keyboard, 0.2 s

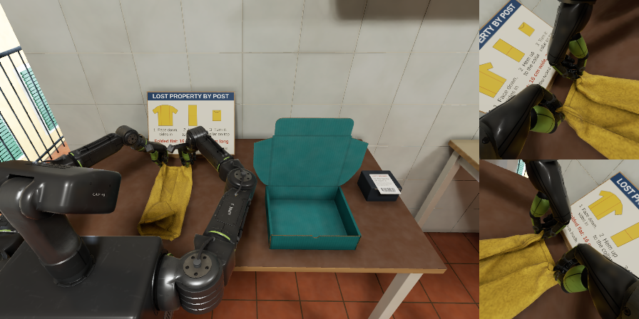R -235 709 911, 0 100 0, -59 0 81, 0, tips 16 48 121, 21 57 125, 5 54 124, -12 50 122, -27 53 109. L -349 707 912, -1 100 -1, -61 -1 -79, 0, tips 15 -46 122, 21 -58 126, 5 -52 123, -13 -50 122, -28 -52 109. Base. Camera 1572, 0 60 80, 100 1 0

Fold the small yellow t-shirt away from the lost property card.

R> d1 r19 s10 i1 j1 L> a1 r17 s10 i1 l1
